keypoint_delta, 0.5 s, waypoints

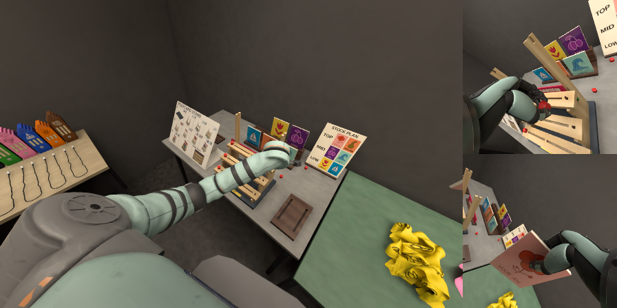R 503 167 165, 3 99 16, 23 -17 96, 3, tips 13 31 105, 21 46 106, 6 47 106. L 151 487 444, 7 99 14, 4 13 -99, 11, tips 13 -28 104, 20 -50 105, 6 -51 105. Base. Head 28 44. Camera 747, 0 70 71, 100 1 0

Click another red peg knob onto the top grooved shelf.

R500500500501499505499501496t500504499i499498499m500498499 L516518515518494525505497501t501492498i499505499m500504498 B500500500 E500500
